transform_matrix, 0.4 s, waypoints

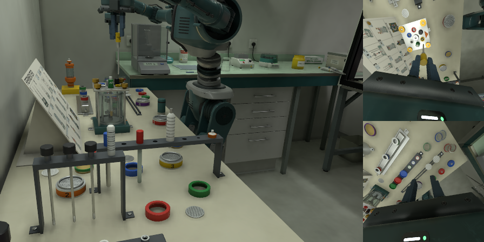R 359 -418 329, 0 0 -100, -53 -85 0, 34. L 408 126 381, 0 1 -100, -89 46 0, 17. Base. Camera 569 1323 449, -32 -89 -32, -95 32 5
right matrix: 0.846 -0.533 -0.003 0.359 -0.533 -0.846 0.003 -0.418 -0.004 0.000 -1.000 0.329; gripper: 0.034
left matrix: -0.461 -0.887 0.005 0.408 -0.887 0.461 0.015 0.126 -0.015 0.003 -1.000 0.381; gripper: 0.017
base: 0.000 0.000 0.000

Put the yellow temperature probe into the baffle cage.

right matrix: 0.846 -0.533 -0.003 0.359 -0.533 -0.846 0.003 -0.417 -0.005 -0.001 -1.000 0.330
left matrix: -0.496 -0.868 0.007 0.409 -0.868 0.496 0.005 0.113 -0.008 -0.004 -1.000 0.353; gripper: 0.000
